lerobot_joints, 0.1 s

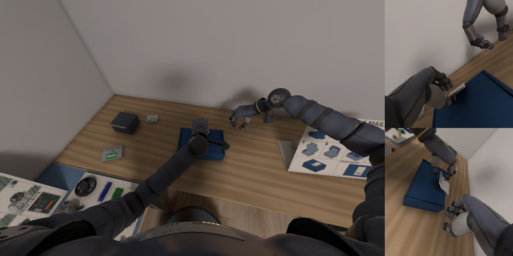R joints 63 58 -73 96 95 -57 -35, 531 -237 153, -2 -5 -100, 42 90 -5, 14, tips 15 32 125, 21 61 125, 4 62 125, -12 61 122, -28 64 109. L joints 18 0 -50 105 -28 -72 42, 521 -60 132, 40 -3 -92, -90 15 -40, 18, tips 15 -31 124, 21 -63 125, 4 -63 125, -12 -64 122, -27 -66 109. Torso joints 759. Base. Head -1 52. Camera 124 -1 664, 61 -1 -79, -1 -100 0
{"right_j1.pos": 63.5, "right_j2.pos": 58.1, "right_j3.pos": -72.7, "right_j4.pos": 95.8, "right_j5.pos": 94.5, "right_j6.pos": -56.7, "right_j7.pos": -35.1, "right_grip.pos": 15, "right_thumb_x.pos": 15.2, "right_thumb_y.pos": 32.1, "right_thumb_z.pos": 124.6, "right_index_x.pos": 20.7, "right_index_y.pos": 61.5, "right_index_z.pos": 125.1, "right_middle_x.pos": 4.2, "right_middle_y.pos": 61.6, "right_middle_z.pos": 125.1, "right_ring_x.pos": -12.5, "right_ring_y.pos": 61.4, "right_ring_z.pos": 121.9, "right_little_x.pos": -27.7, "right_little_y.pos": 63.9, "right_little_z.pos": 109.4, "left_j1.pos": 17.8, "left_j2.pos": -0.2, "left_j3.pos": -49.7, "left_j4.pos": 105.1, "left_j5.pos": -27.8, "left_j6.pos": -71.9, "left_j7.pos": 41.7, "left_grip.pos": 18, "left_thumb_x.pos": 14.6, "left_thumb_y.pos": -30.6, "left_thumb_z.pos": 124.5, "left_index_x.pos": 20.9, "left_index_y.pos": -63.2, "left_index_z.pos": 125.4, "left_middle_x.pos": 4.0, "left_middle_y.pos": -63.1, "left_middle_z.pos": 125.0, "left_ring_x.pos": -12.1, "left_ring_y.pos": -64.1, "left_ring_z.pos": 121.7, "left_little_x.pos": -27.2, "left_little_y.pos": -66.0, "left_little_z.pos": 109.2, "t1.pos": 759.4, "forward.pos": 0.0, "left.pos": 0.0, "turn_left.pos": 0.0, "pan.pos": -0.6, "tilt.pos": 52.2}

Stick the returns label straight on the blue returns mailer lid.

{"right_j1.pos": 63.5, "right_j2.pos": 58.1, "right_j3.pos": -72.7, "right_j4.pos": 95.9, "right_j5.pos": 94.4, "right_j6.pos": -56.8, "right_j7.pos": -34.9, "right_grip.pos": 15, "right_thumb_x.pos": 15.2, "right_thumb_y.pos": 32.8, "right_thumb_z.pos": 124.3, "right_index_x.pos": 20.7, "right_index_y.pos": 61.5, "right_index_z.pos": 125.1, "right_middle_x.pos": 3.5, "right_middle_y.pos": 61.9, "right_middle_z.pos": 125.1, "right_ring_x.pos": -12.5, "right_ring_y.pos": 61.4, "right_ring_z.pos": 121.9, "right_little_x.pos": -27.7, "right_little_y.pos": 64.0, "right_little_z.pos": 109.5, "left_j1.pos": 24.6, "left_j2.pos": -1.6, "left_j3.pos": -49.0, "left_j4.pos": 101.4, "left_j5.pos": -17.3, "left_j6.pos": -81.0, "left_j7.pos": 41.7, "left_grip.pos": 19, "left_thumb_x.pos": 14.6, "left_thumb_y.pos": -30.4, "left_thumb_z.pos": 123.9, "left_index_x.pos": 20.9, "left_index_y.pos": -63.3, "left_index_z.pos": 125.4, "left_middle_x.pos": 4.1, "left_middle_y.pos": -63.0, "left_middle_z.pos": 124.9, "left_ring_x.pos": -12.1, "left_ring_y.pos": -64.2, "left_ring_z.pos": 121.6, "left_little_x.pos": -27.1, "left_little_y.pos": -66.3, "left_little_z.pos": 109.2, "t1.pos": 759.8, "forward.pos": 0.0, "left.pos": 0.0, "turn_left.pos": 0.0, "pan.pos": -0.5, "tilt.pos": 52.2}
